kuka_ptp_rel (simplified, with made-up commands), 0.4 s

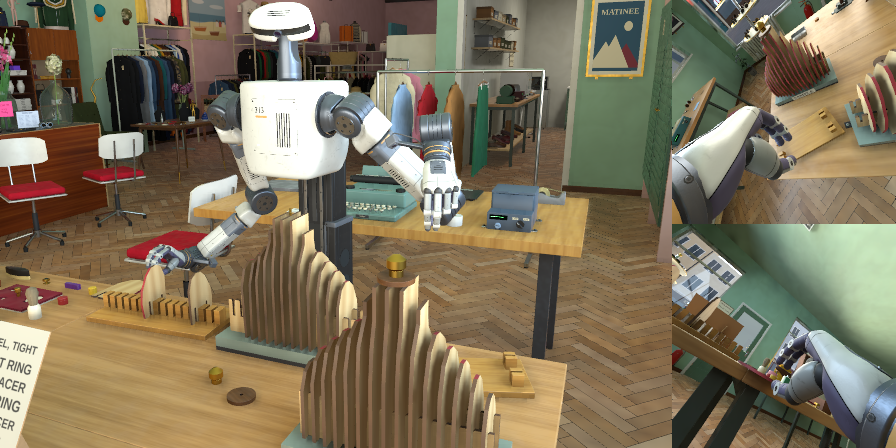R joints -30 0 40 73 148 -77 -138, 273 -388 22, 93 10 -35, 34 4 94, 25, tips 15 27 124, 24 67 126, 6 67 126, -10 40 66, -21 39 59. L joints -25 37 66 132 53 -100 11, 284 547 300, 0 0 -100, -88 -47 0, 23, tips 15 -28 124, 23 -66 126, 6 -66 125, -10 -40 66, -22 -39 60. Torso joints 767. Base. Camera 1473 1045 637, -82 -51 -26, -53 85 -1

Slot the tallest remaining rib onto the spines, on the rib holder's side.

R: PTP_REL {A1 3.67, A2 0.56, A3 -0.37, A4 -4.69, A5 -0.89, A6 -0.71, A7 -1.75}
R: GRIP(24.8)
L: PTP_REL {A1 -0.03, A2 -0.05, A3 0.09, A4 0.02, A5 0.04, A6 0.00, A7 -0.06}
L: GRIP(22.9)
